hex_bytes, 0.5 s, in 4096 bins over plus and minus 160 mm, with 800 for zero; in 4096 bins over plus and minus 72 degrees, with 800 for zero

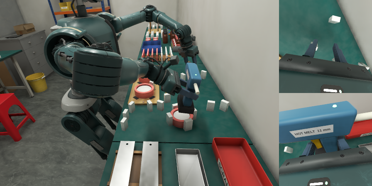R 176 337 527, 86 50 -9, -10 0 -99, 58. L 284 402 933, 28 96 5, 57 -13 -81, 49. Base. Camera 513, -4 52 85, 100 8 0

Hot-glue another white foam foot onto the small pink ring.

8008008008008008007ECB238E09017CB86C8188EF800800800
